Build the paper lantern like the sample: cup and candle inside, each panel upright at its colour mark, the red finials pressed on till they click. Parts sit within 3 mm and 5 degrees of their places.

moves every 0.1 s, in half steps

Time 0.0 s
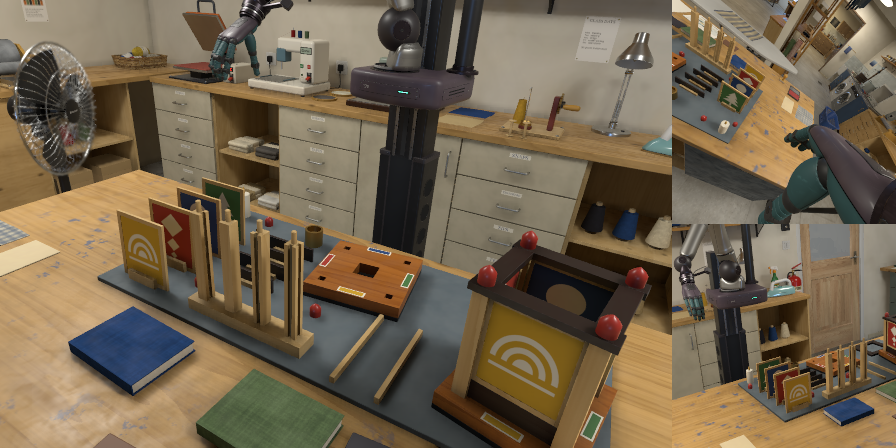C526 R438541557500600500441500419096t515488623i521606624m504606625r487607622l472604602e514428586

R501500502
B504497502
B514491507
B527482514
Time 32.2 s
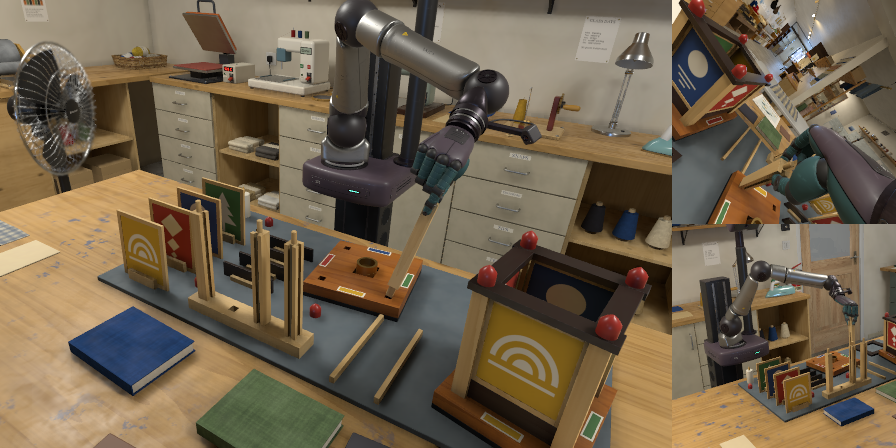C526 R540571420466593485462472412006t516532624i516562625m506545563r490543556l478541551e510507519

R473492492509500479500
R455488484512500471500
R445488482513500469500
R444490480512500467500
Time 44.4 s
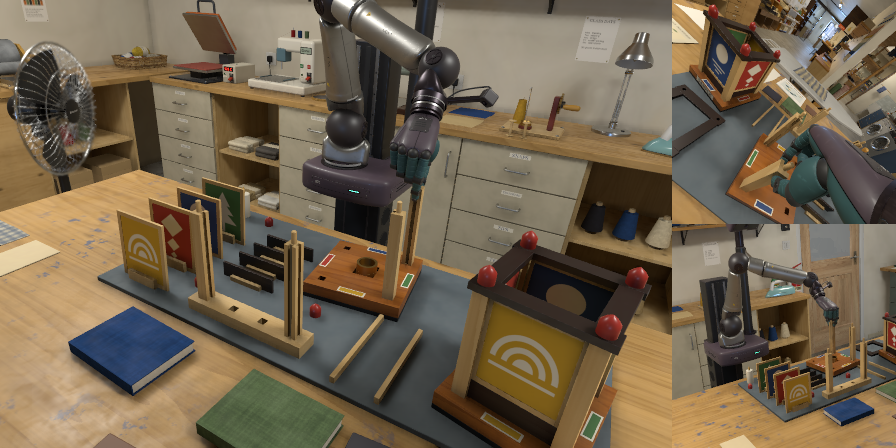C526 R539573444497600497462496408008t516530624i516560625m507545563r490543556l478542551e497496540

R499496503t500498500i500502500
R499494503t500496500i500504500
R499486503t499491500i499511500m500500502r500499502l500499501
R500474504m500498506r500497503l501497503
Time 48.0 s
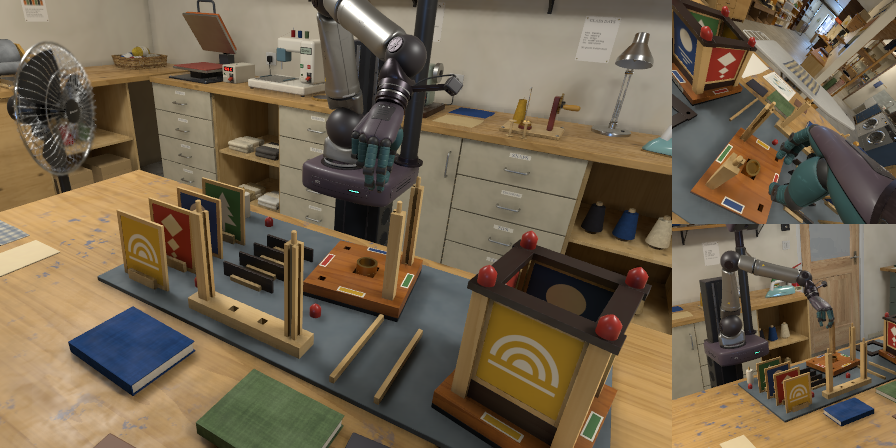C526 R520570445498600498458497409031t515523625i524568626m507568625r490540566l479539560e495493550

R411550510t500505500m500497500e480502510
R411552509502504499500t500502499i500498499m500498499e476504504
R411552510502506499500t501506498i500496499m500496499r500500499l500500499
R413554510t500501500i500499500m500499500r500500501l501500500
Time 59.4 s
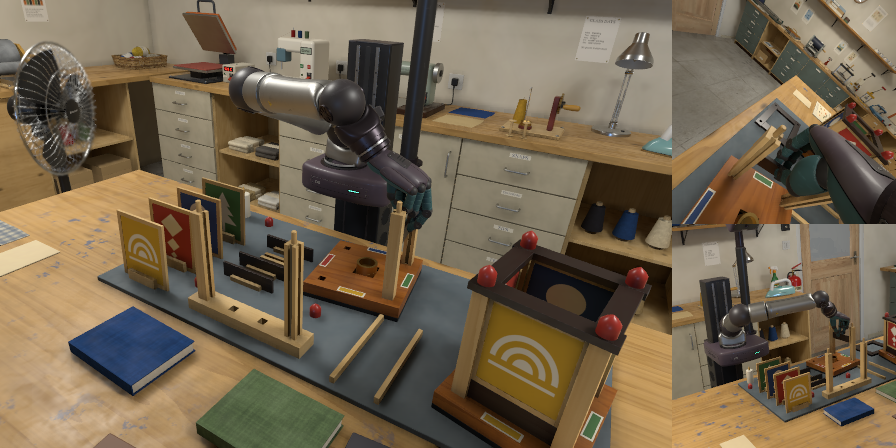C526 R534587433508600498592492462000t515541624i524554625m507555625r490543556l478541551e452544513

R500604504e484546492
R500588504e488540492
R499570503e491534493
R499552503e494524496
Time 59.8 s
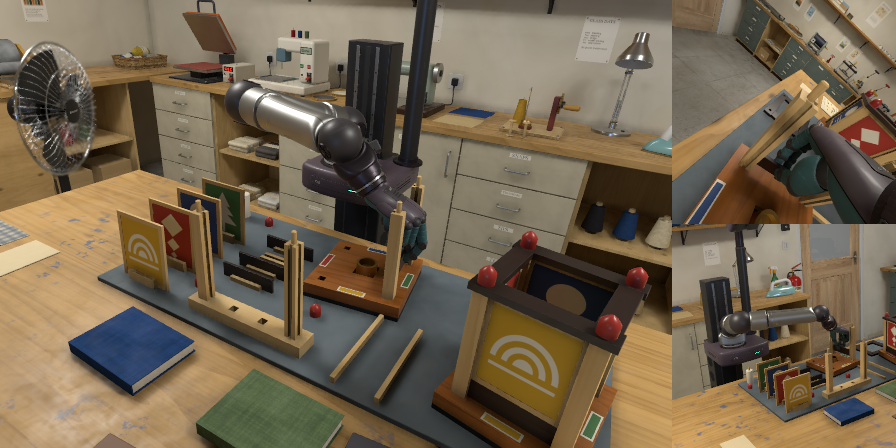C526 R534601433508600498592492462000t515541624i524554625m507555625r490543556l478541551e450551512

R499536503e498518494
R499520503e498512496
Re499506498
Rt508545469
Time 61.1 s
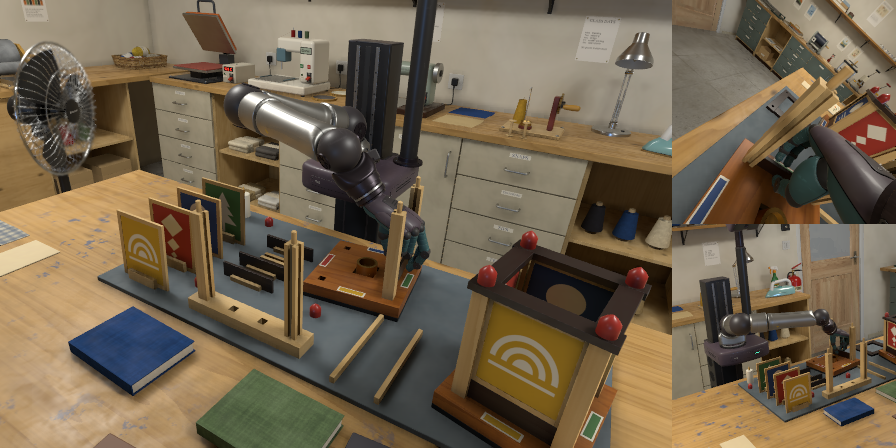C526 R534604433508600498592492462022t515529623i524566625m507566625r490541558l478540554e449553512

R501476502t500498501r500499503
R499470503r500500502l500500502
R499470503r500500502l500500502
R499478503r500500502
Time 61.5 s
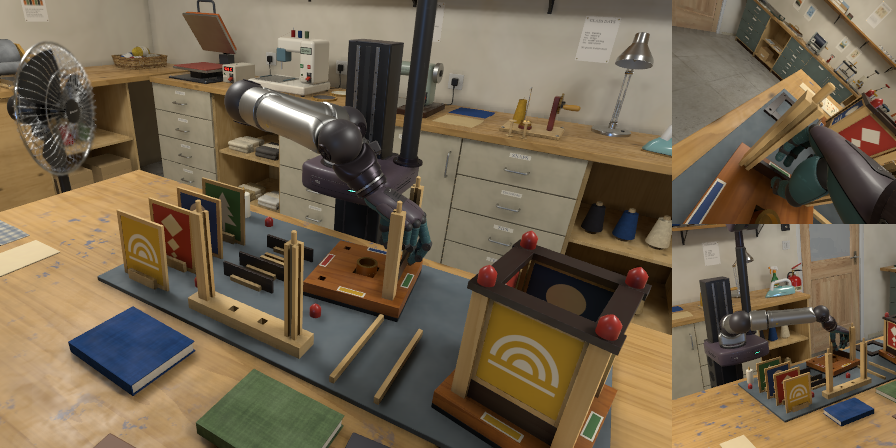C526 R534600433508600498592492462022t515529624i524565625m506565625r490541562l478539557e450551512

Rr500500502l500500502
Rr500500502
Rr500500502l501500502
Rr500500502
hold
Rr500499501
hold
Rt500499500i500502501m500499500
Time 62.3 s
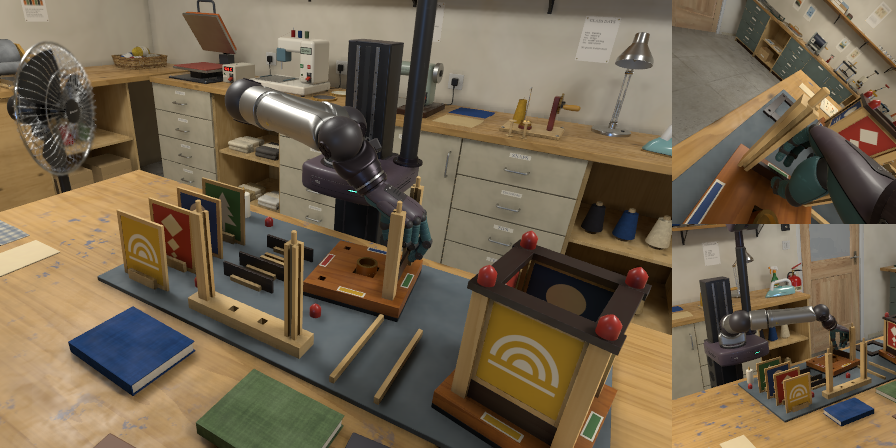C526 R534599433508600498592492462021t515529624i524565625m506565625r490540566l479539559e450550512

Rt500491502i499512503m499493496
Rt499476502i497526502m499479476
Rt500466499i494533498m500479459
Rt500469497i494527496m501489460
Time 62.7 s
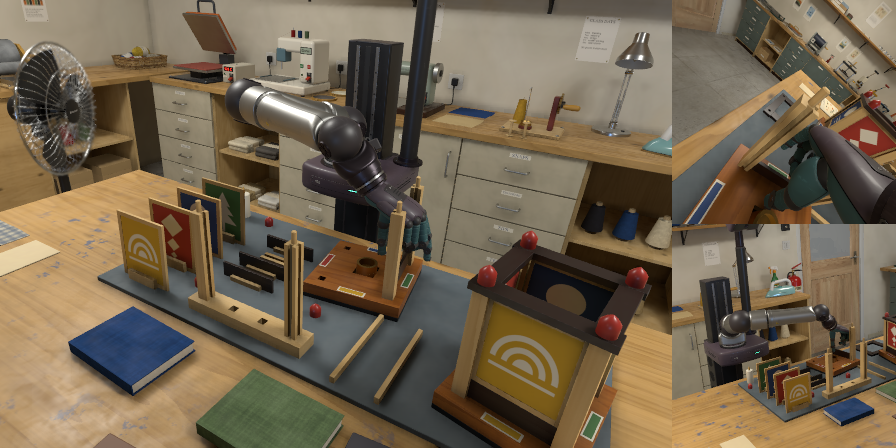C526 R534599433508600498592492462054t515501626i520596627m505542591r490540566l479539559e450550512

Ri494515496m501499476
Rm500501490
hold
hold
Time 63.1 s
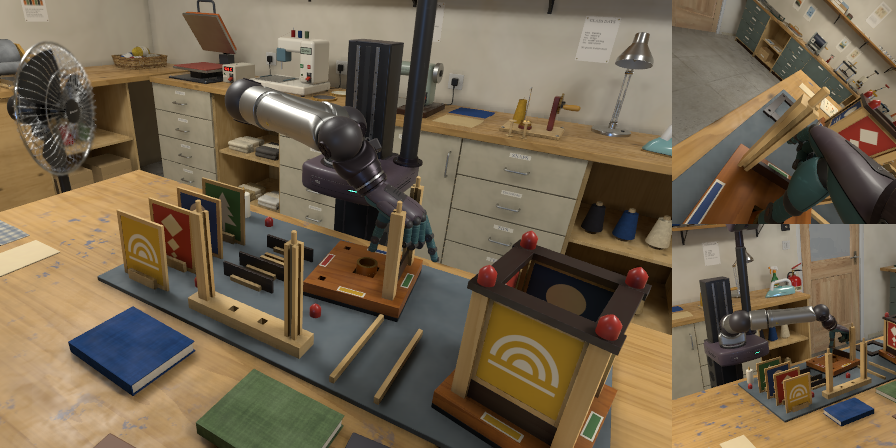C526 R534599433508600498592492462071t515488623i515606624m506543575r490540566l479539559e450550512

R497486503500502500500t500515502i500489502
R491472504501504502500t500517502
R482444503499510503500t500515501i500486501e498472516
R474418504498514501500t500510500i500489500
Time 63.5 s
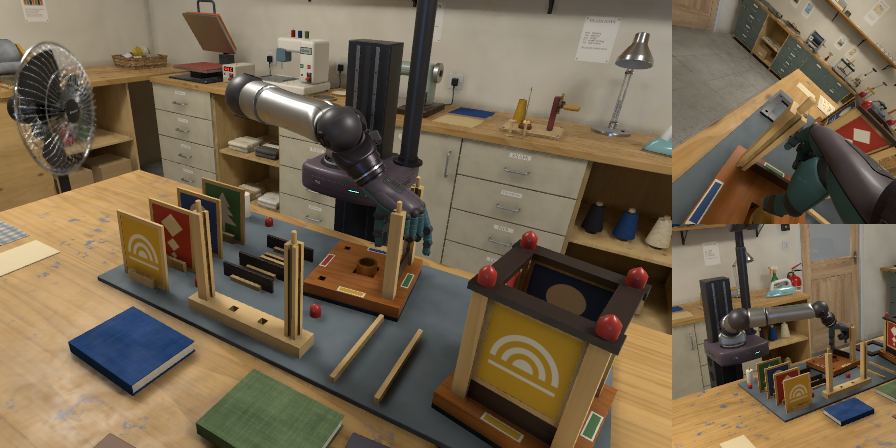C526 R532594433507600498591493459047t515505625i515591626m506543575r490540566l479539559e450548513

R463388504500520500500t500510500i500490500
R452370504500526500500t500512500i500490500
R436374502501534502500t500510500i500489500e499426555
R418392501501544502500t500509500i500489500e494430565
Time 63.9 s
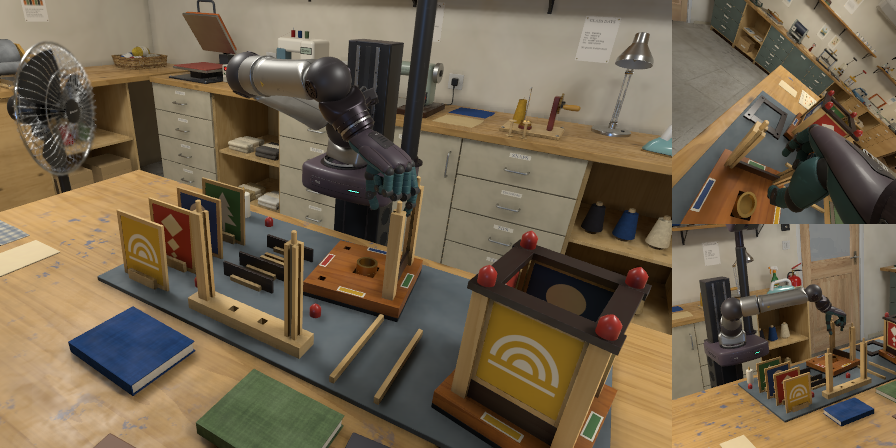C526 R526577433506600497585493447029t515517625i515579626m506543575r490540566l479539559e450537521

R400418498501554502500t501510498i501487498m500500498r500500499l500500499e492436570
R387440494502560504500t500501500i500496500m500501500r500500501l500500501e494438574
R381458490502564504500t501513497i501485497m500501499r500500499l500500499
R379468485502566504500t500498500i499502500m500500501r500500501l500500501
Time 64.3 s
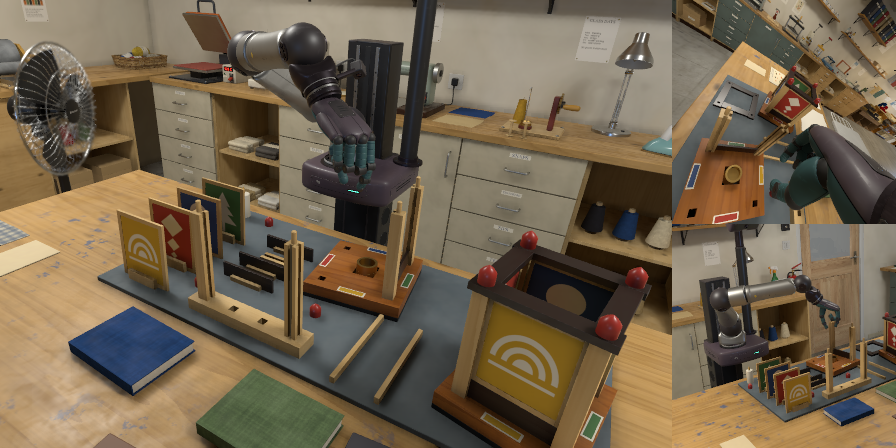C526 R506565432503600496560495420011t516528623i516564624m506544574r490540565l479539559e448526532

R378474483503568501500
R379474478503568501500i499508501
R379476474503568501500e526460526
R380474467502568504500e530466509
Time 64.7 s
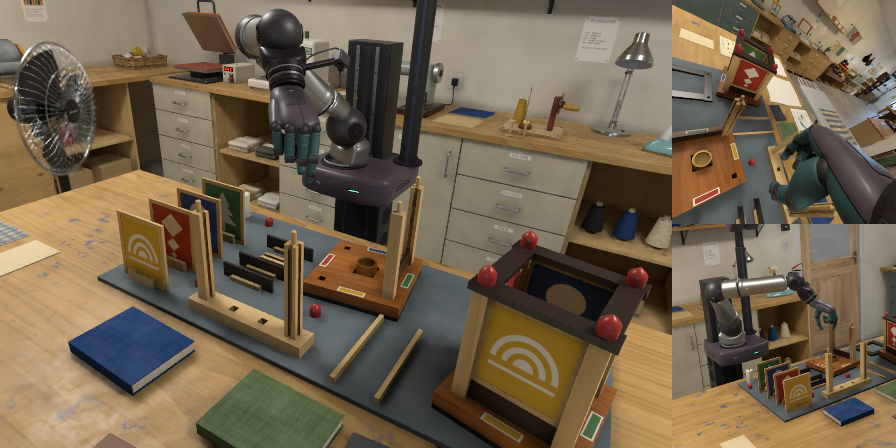C526 R486561428502600497525497403020t515522624i515572625m506543574r490540566l479539560e452518540

R381476462503568503500e534474493
R382474460503566503500e537480479
R385474456503566501500e538488465
R388476453503566501500e537498453
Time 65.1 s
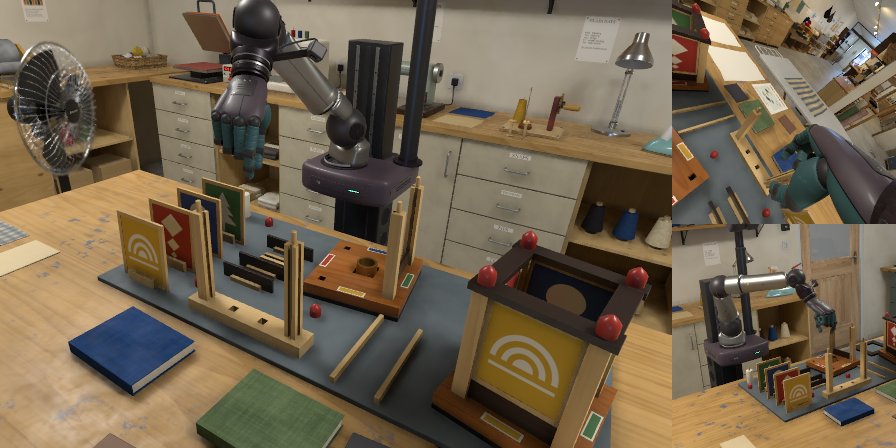C526 R466557421501600499487499401020t515522624i515572625m506543574r490540566l479539560e457515538

R396478452501564502500e534508441
R406486454501558502500e530518436
R427508463501546502500e520524444
R448534474503534501500e510524457
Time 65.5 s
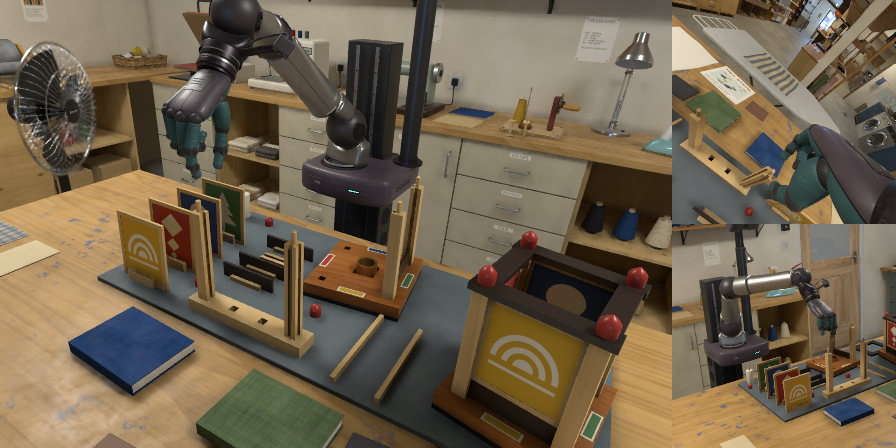C526 R452555414500600500459500409020t515522624i515572625m506543574r490540566l479539560e462517529

R471558486501520502500e496520476
R484574493
R494578500
R499574503
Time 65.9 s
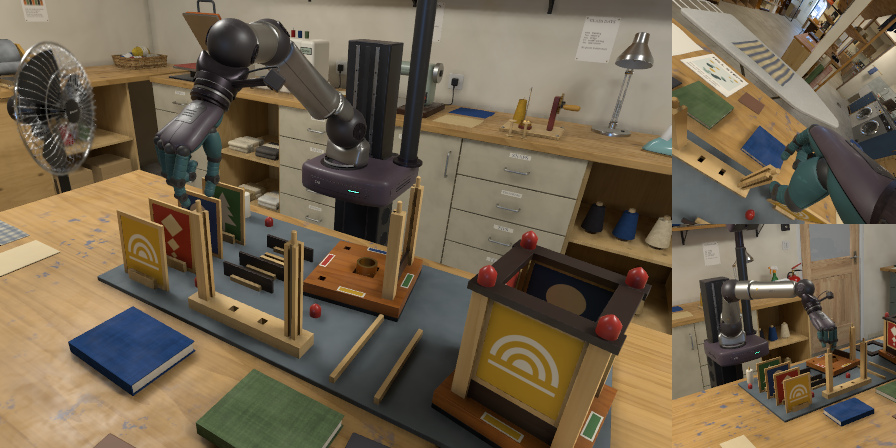C526 R448568412500600500451500413020t515522624i515572625m506543574r490540566l479539560e461519526

R501560502500500500500
R501548502
R499530503
hold
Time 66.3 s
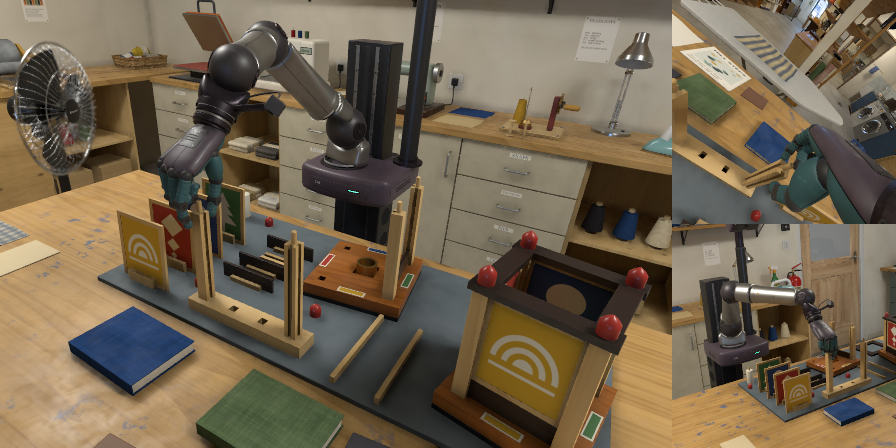C526 R448575412500600501451500413020t515522624i515572625m506543574r490540566l479539560e460520526

hold
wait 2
Rt500504500i500496500
hold
Rt500504500i500496500
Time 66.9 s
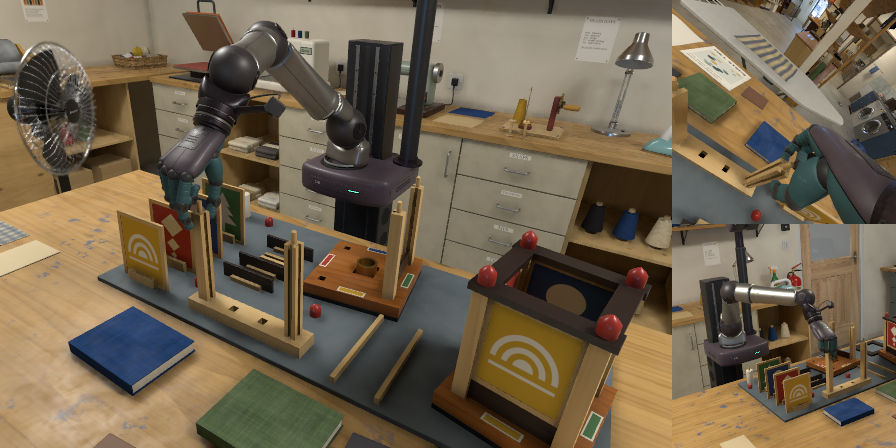C526 R448576412500600501451500413016t515525624i515569625m506543574r490540566l479539560e459521526

Rt500503500i500496500
Rt500503500i500496500
Rt500503500i500496500
Rt500503500i500496500
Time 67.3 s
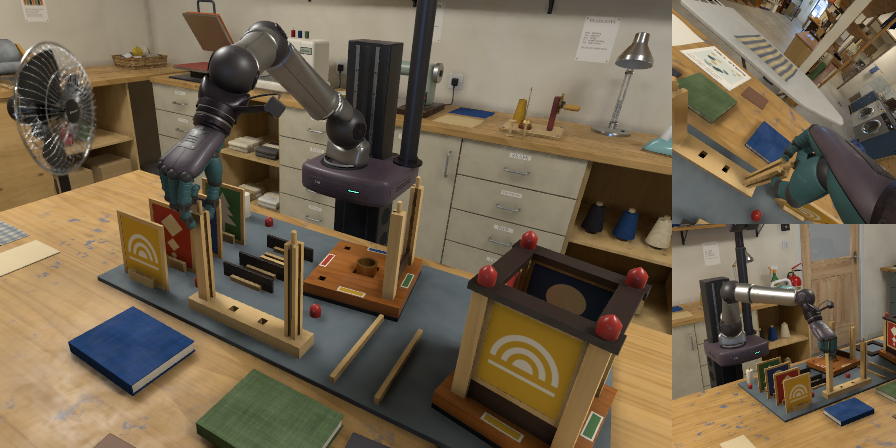C526 R448576412500600501451500413011t515529624i516565625m506543574r490540566l479539560e459521526

Rt500503500i500496500
Rt499503500i500496500
Rt499500500i500499500
Rt500504499i500495498m500500499r500500499l500500499
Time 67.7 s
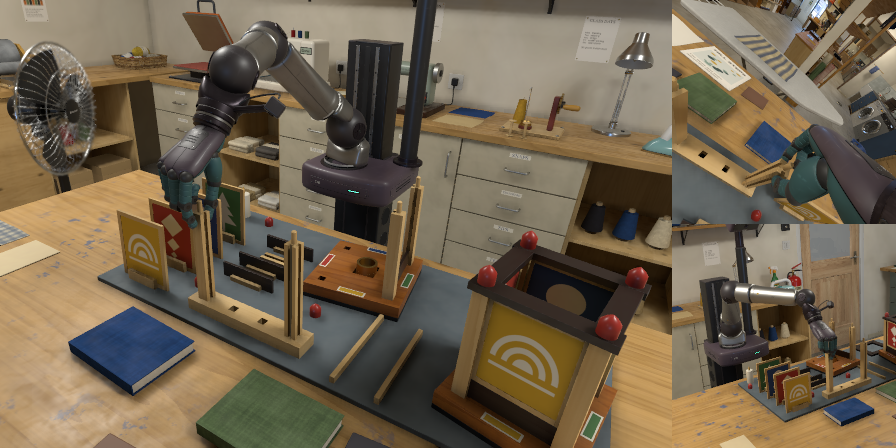C526 R448576412500600501451500413008t515530624i516563626m506543574r490540566l479539560e459520526

Rt501508498i501491497m500500497r500500497l501500497
Rt501511497i501490497
Rm500500497r500500497l501501497
Rt501511497m500500497r500500497l501500497
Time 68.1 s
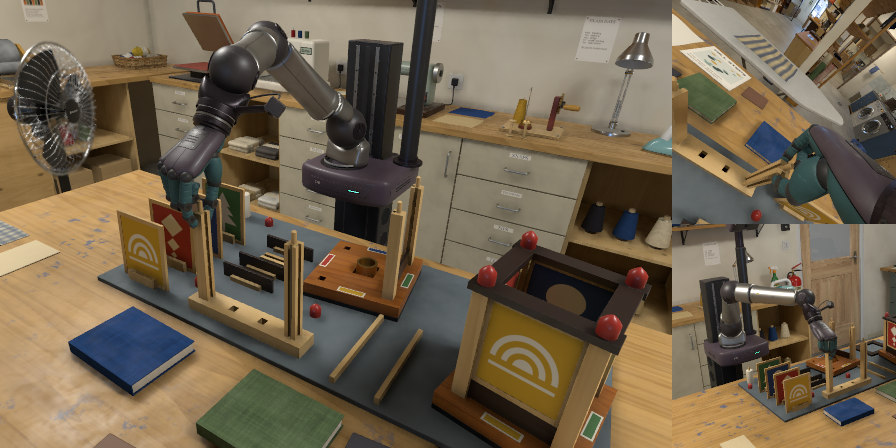C526 R448576412500600501451500413006t515531624i515561625m506543571r490540563l479540556e459521526

Ri501490497m500500497r500500497l500500498
Rm500500497r500500497l500500498
hold
Rm500500497r500501497l500501498
hold
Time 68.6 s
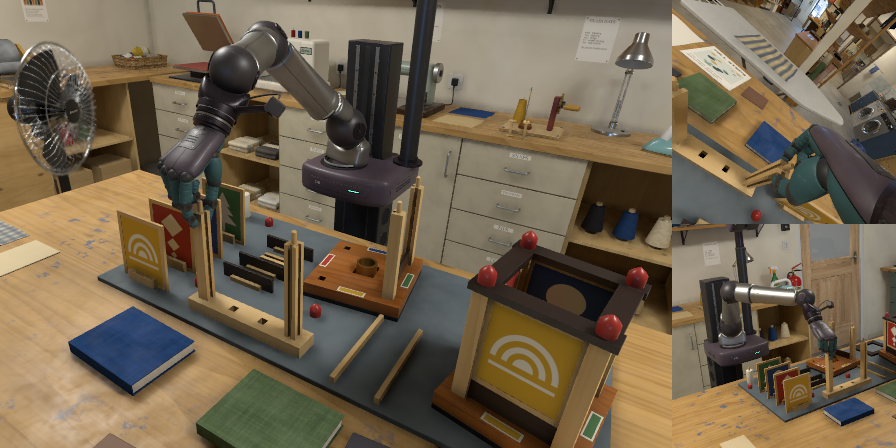C526 R448576412500600501451500413006t515531624i515561625m506544567r490540559l479540553e459521526

R501496502m500500497l500501498
R501488502m500500497r499501498l500501498
R501476502
R502456504m500501498r500501499l500501499
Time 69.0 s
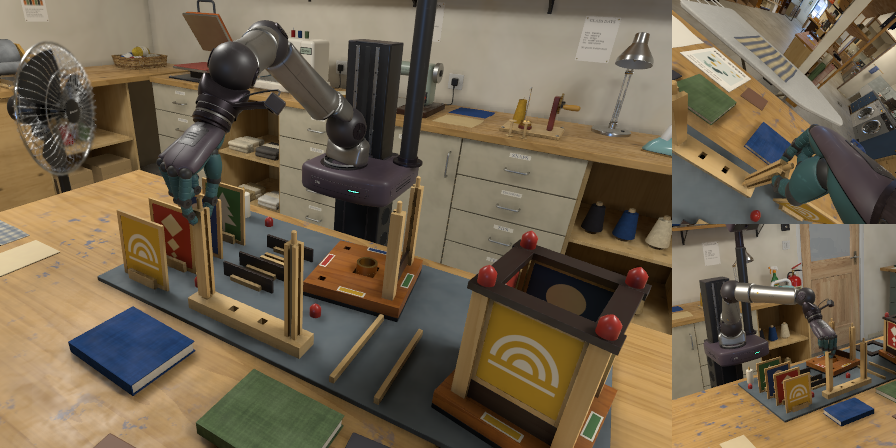C526 R448574412500600501451500413006t515531624i515561625m506544563r490541556l478541551e460520526

R504442505
R516434508499500503500r500502499
R536438513498498505500e518476512
R566456525497496510500e525462524
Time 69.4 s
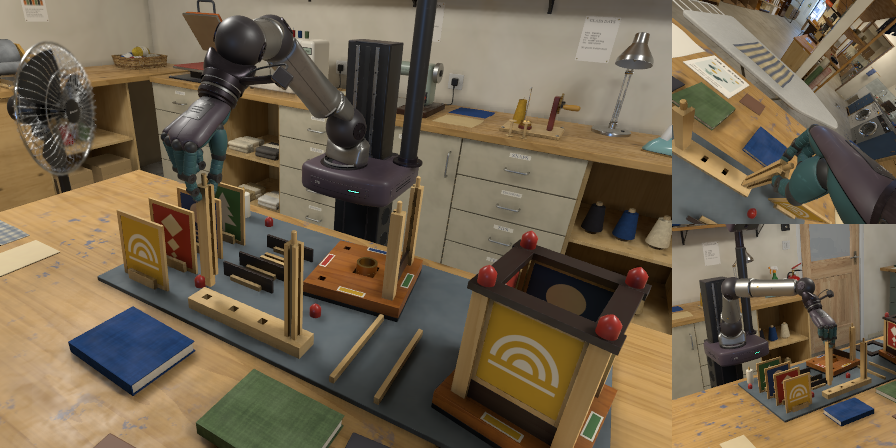C526 R450565412499600500451499413007t515531624i515561625m506545562r490543556l478542551e462517527

R594478533495494515500e534452536
R619496542494494518500
R636506548493492520500
R644510551494492522500
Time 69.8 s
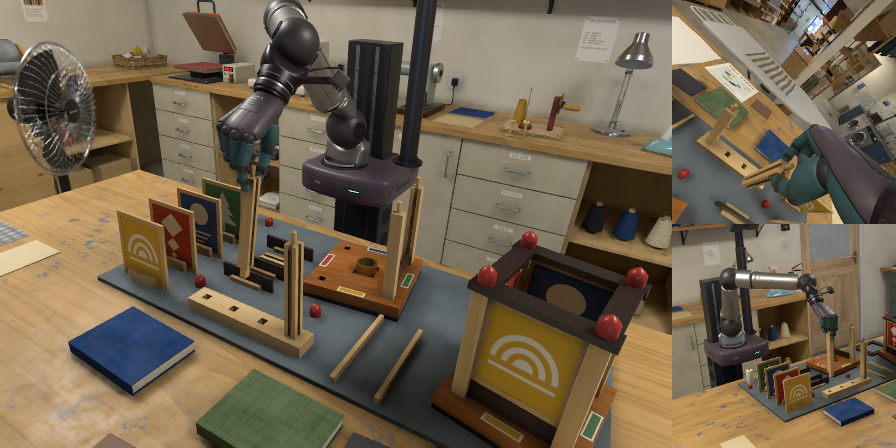C526 R471563419488599496456491411007t515531624i515561625m506545562r490543556l478542551e470508533

R647512552492492523500e571450531
R644514551491492521500
R640518551491492521500
R625520546492492518500
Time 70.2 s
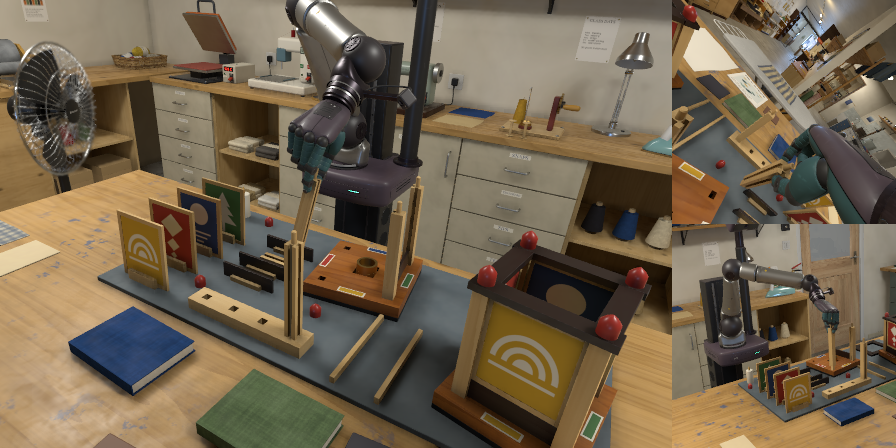C526 R494566426476597491461482410007t515531624i515561625m506545562r490543556l478542551e482500538

R605520539493494516500
R577516529496496510500
R551512520
R527506513499498503500
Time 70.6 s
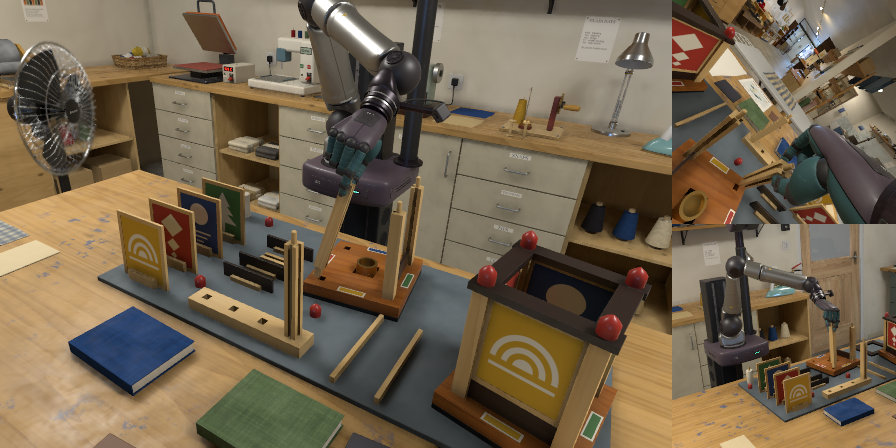C526 R507568431470595488465477409007t515531624i515561625m506545562r490543556l478542551e489498538

hold
hold
hold
hold
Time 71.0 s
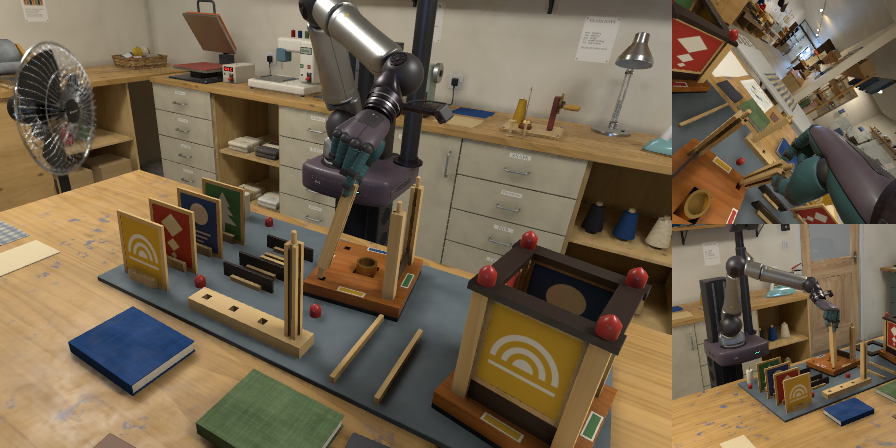C526 R507569431470595487465477409007t515531624i515561625m506545562r490543556l478542551e489498538

hold
hold
hold
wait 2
R499500503499506503500
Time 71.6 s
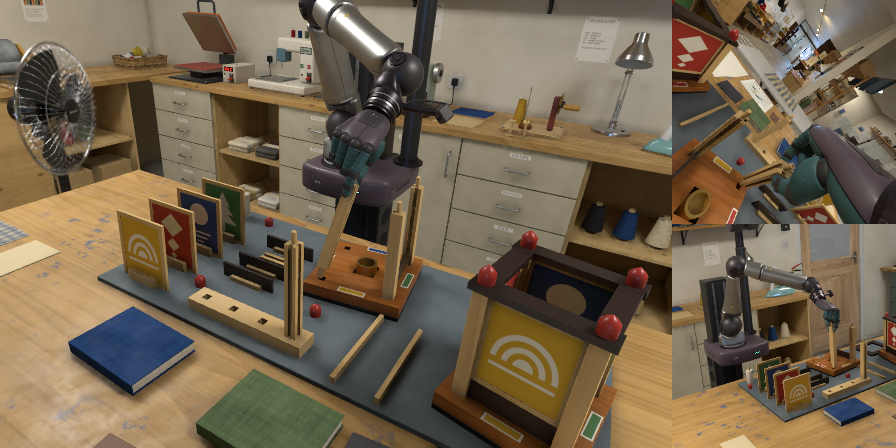C526 R507569431470595487465477409007t515531624i515561625m506545562r490543556l478542551e489498538

R501500502498512505500
R503506503
R506508504
R509508507499502503500t502511497i501491497
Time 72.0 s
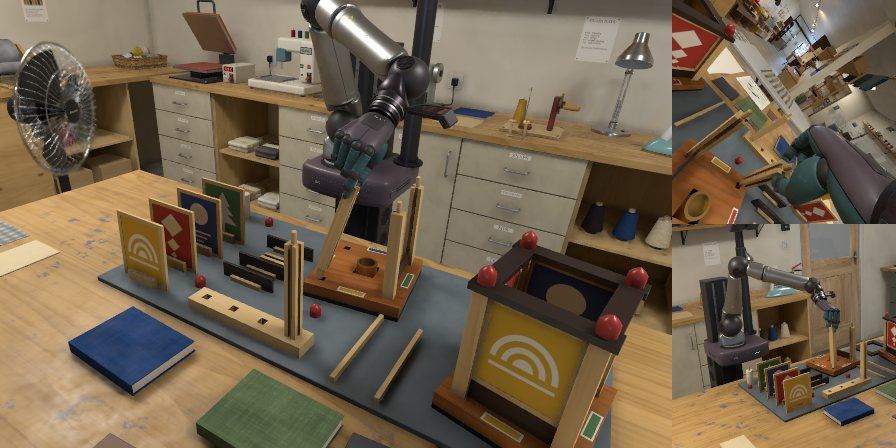C526 R508570431467594488461476411007t515531624i515561625m506545562r490543556l478542551e491499536

R513506510
R517504510e499502492
R515502509501500497500
R494498502504500490500
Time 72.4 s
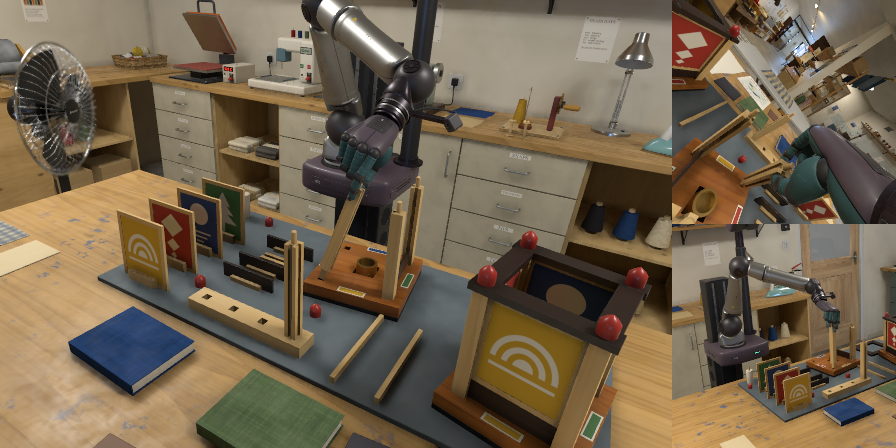C526 R510571432467594488461475411007t516531624i515561625m506545562r490543556l478542551e491499535

R474494494509500479500
R455490486512500471500
R447488481513500469500
R444492480512500467500
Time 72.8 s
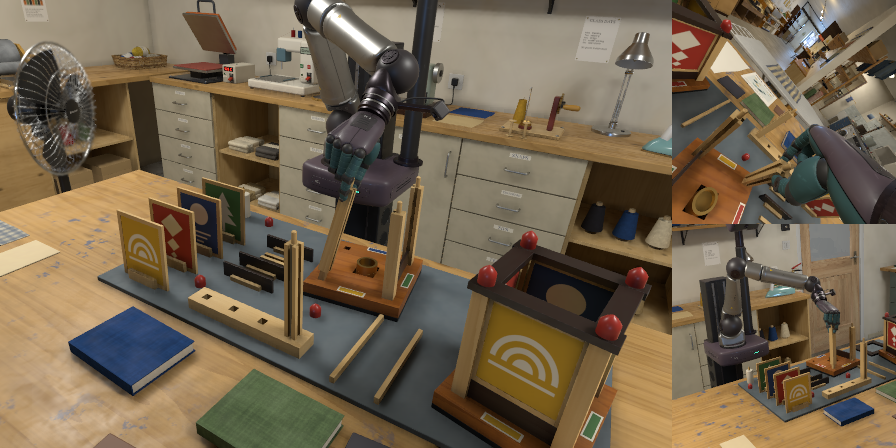C526 R506570430477597493459484410007t516531624i515561625m506545562r490543556l478542551e486500536

R447494481512500467500
R455500484511500474500
R465504488508500482500
R478512494
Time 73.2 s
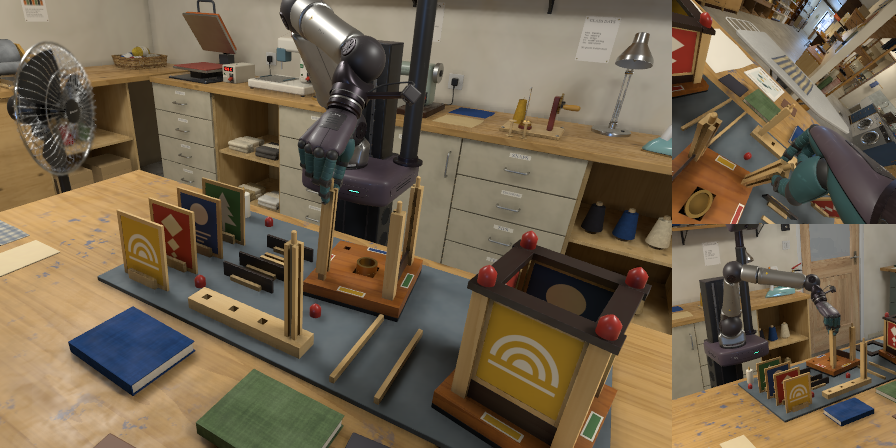C526 R498570427495600501457498410007t516531624i515561625m506545562r490543556l478542551e478503535

R488516498500500496500
R494518500
R496516502
hold
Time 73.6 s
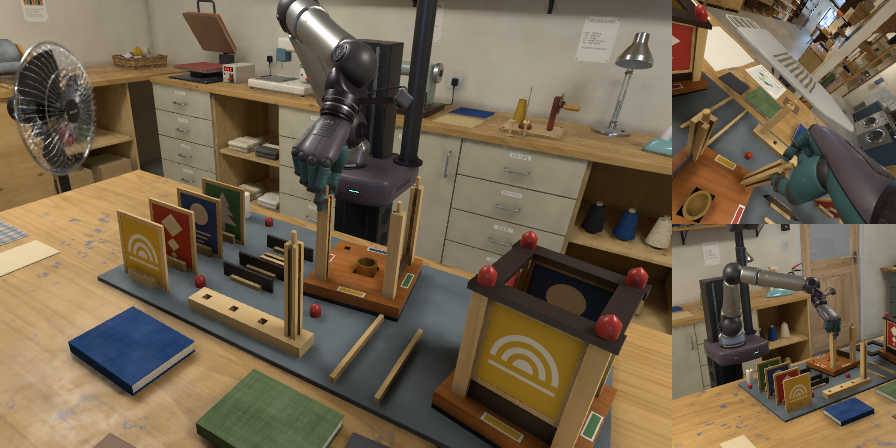C526 R497573426497600501457500410007t516531624i515561625m506545562r490543556l478542551e477504534

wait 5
Rt501508498i501493498
R499498503t500503499i500498499
R499496503t500499500i500501500
R499494503t500497500i500503500
R499484503t500495500i500504500
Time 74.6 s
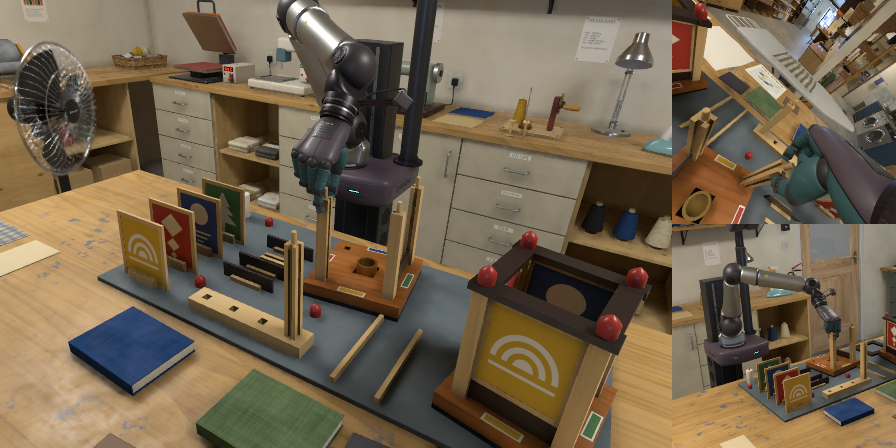C526 R497573426497600501457500410009t516530624i515563625m506545562r490543556l478542551e477504534

R499468503t500491500i500508500m500499505r500498504l500498504e497502503
R497440497t500494500m500499504l500499503e497500503
R495418489m500498507r500498507l501498505e501502497
R492414469499502498500m500500506r500500504l500500503e504510477
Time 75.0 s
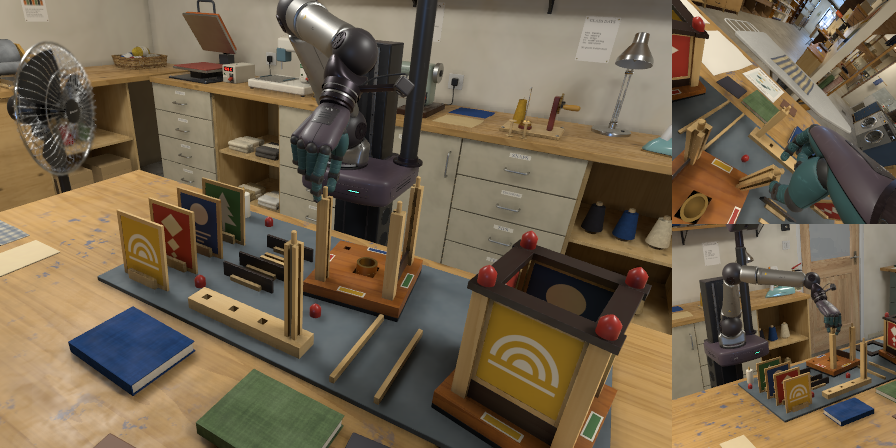C526 R496566425497600501457499410020t515523624i515571625m506543567r490541560l478540555e477504534

R487428447499504498500m500500506r500500502l500500503
R478454414499506498500m500500502r500500502l500500502
R470476385499508498500m500500502
R466492369498508496500m500501502r500500502l501500501
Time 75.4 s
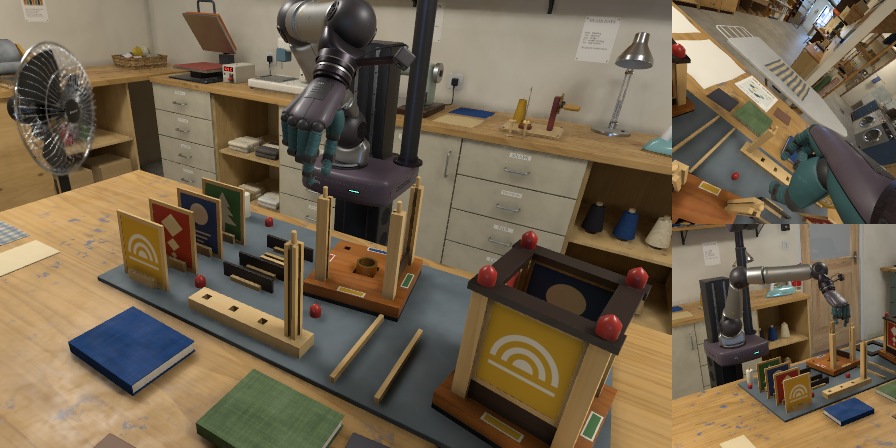C526 R493556413498600501455500411020t515522624i515571625m506543573r490541564l478540558e478510523

R465502367498510496500r500500502l501500501
R469512387
R475524413497506499500l500499501
R485544448
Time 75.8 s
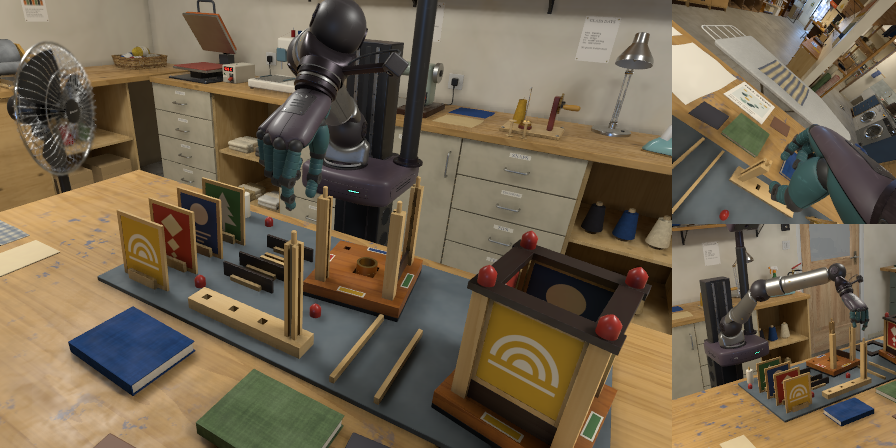C526 R489558393500600501451501413021t515522624i515572625m506544574r490541566l479540559e487525504

R489562474e493536477
R495572493498502501500e476518495
R497574499e472512501
R501562502e479508502
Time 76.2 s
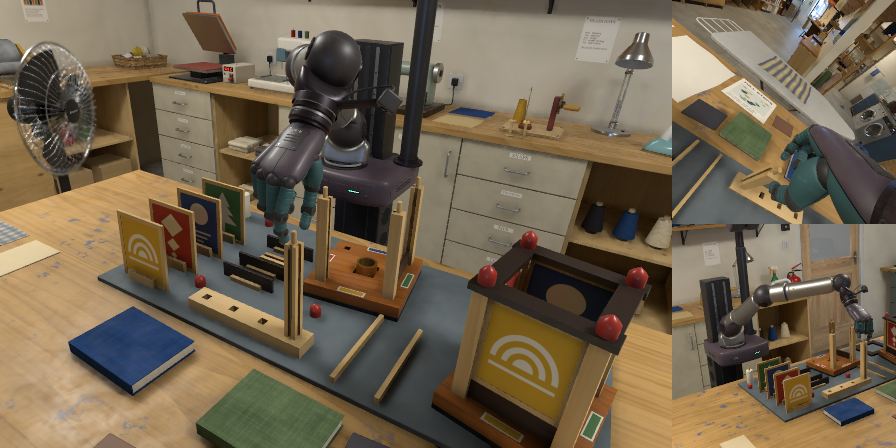C526 R487567389500600500450500413021t515522624i515572625m506544574r490541566l478539559e485530502

R499548503
R499530503
hold
hold
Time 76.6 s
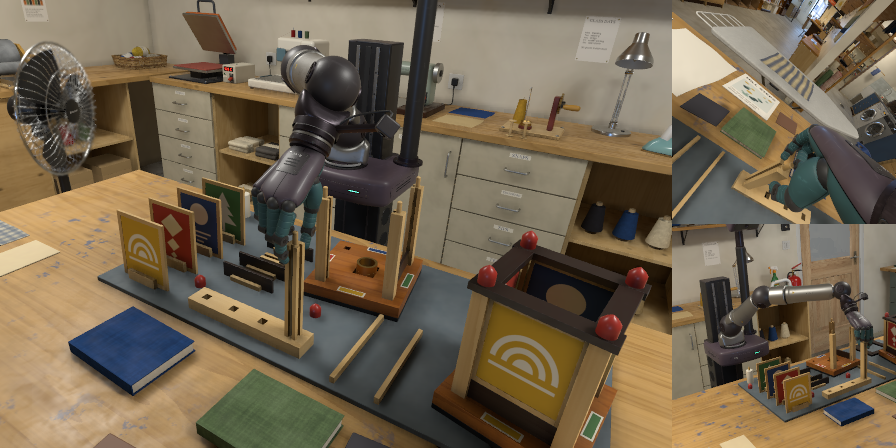C526 R487576389500600500450500414021t515522624i515572625m506544574r490541566l478539559e483530502

hold
R500498504
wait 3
Rt500504500i500496500
hold
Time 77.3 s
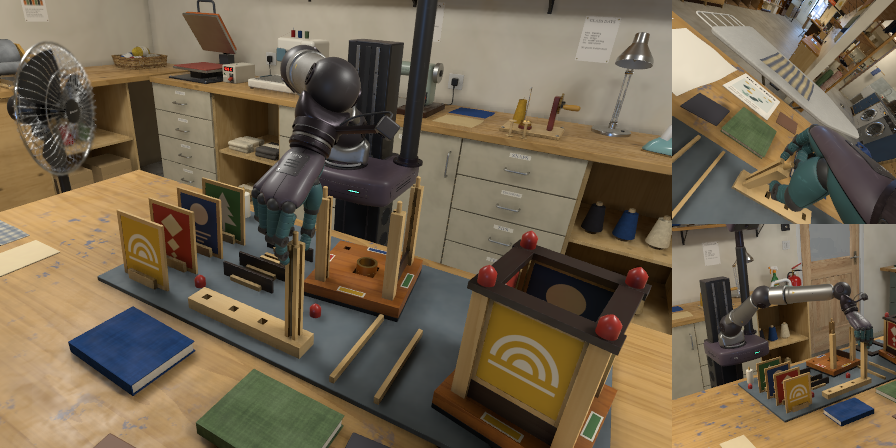C526 R487576389500600500450500414019t515523624i515571625m506544574r490541566l478539559e483530502

Ri500496500
Rt499503500i499496500
Ri499496500
Rt500503500i500496500
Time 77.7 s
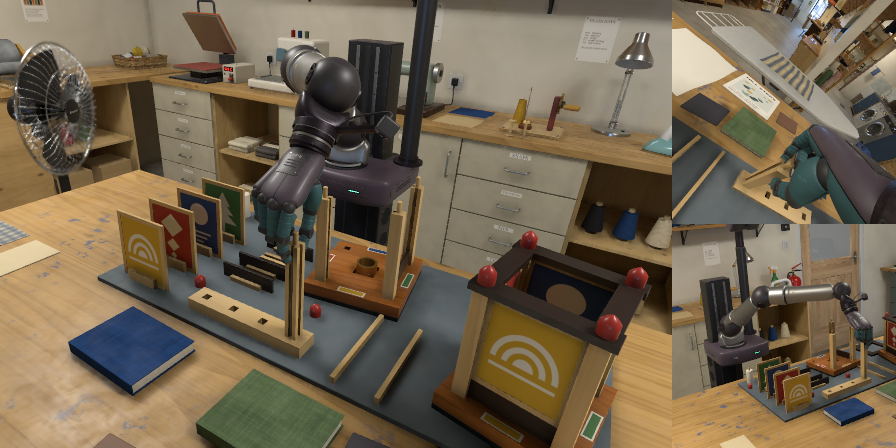C526 R487576389500600500450500414012t515528624i515565625m506544574r490541566l478539559e483530502

Rt500503500i500495500
Rt500503500i500495500
Rt500503500i501495500
Rt500501500i500498499
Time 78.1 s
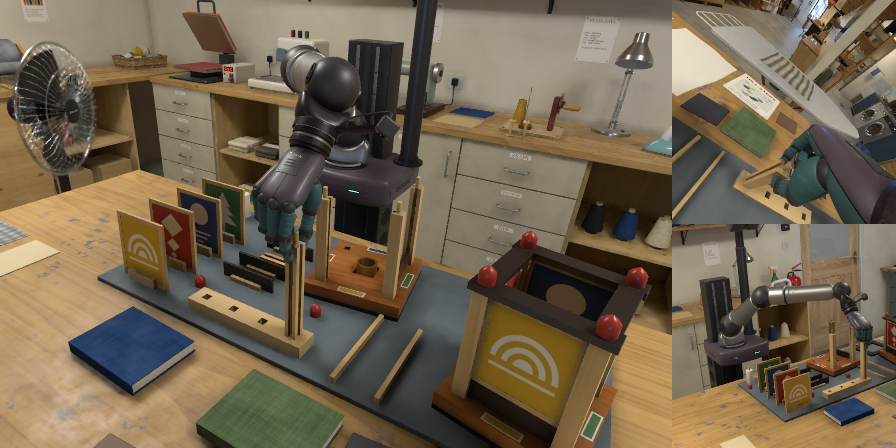C526 R487576389500600500450500414008t515529624i515561626m506544574r490541566l478539559e483530502

Rt501505499i501494498m500500498r500500499l501500499
Rt501510497i501491497m500500497r500500497l501500497
Rt501511497i502490497m500500497
Rt501512497i502489497m500500497r500500497l501500497
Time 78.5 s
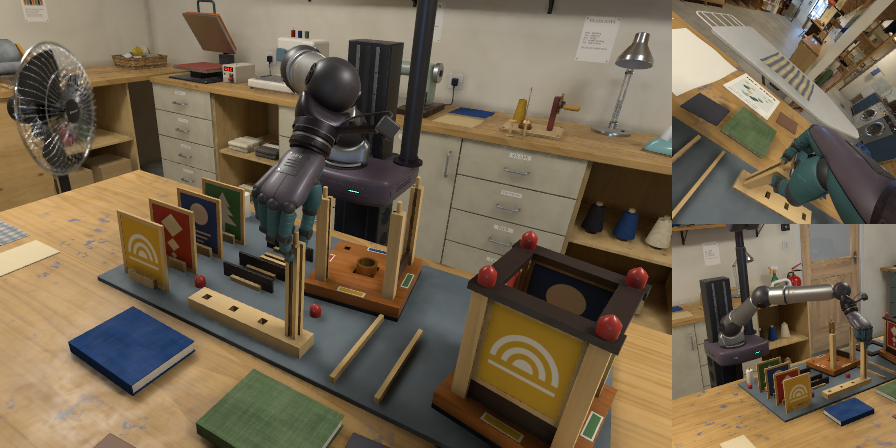C526 R487576389500600500450500414007t515531624i516560625m506544571r490541563l479539557e483530502

Rt501511497m500500497r500500497
Rm500500497l500500498
Rm500500497r500500497l500500498
hold
Rm500500497r500501497l500501498
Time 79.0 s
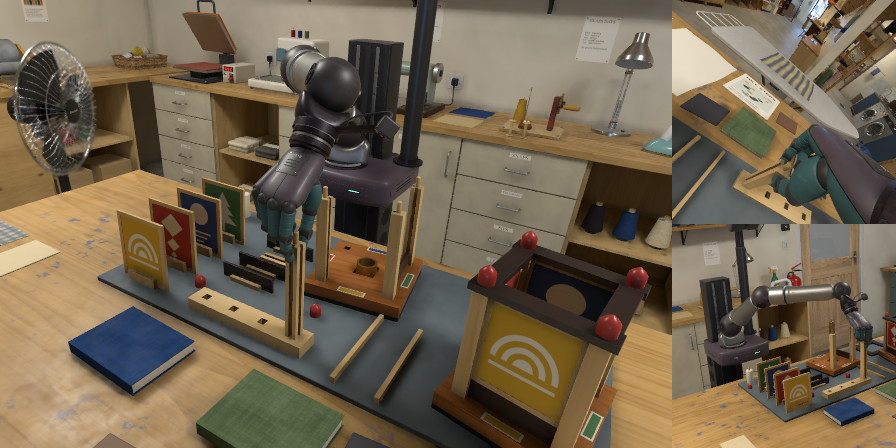C526 R487576389500600500450500414007t515531624i516560625m506544567r490540559l479539554e483530502

R499488503
R500474504m500500497l500501498
R502454506m500500497r499501498l500501499
R507438508498500501500
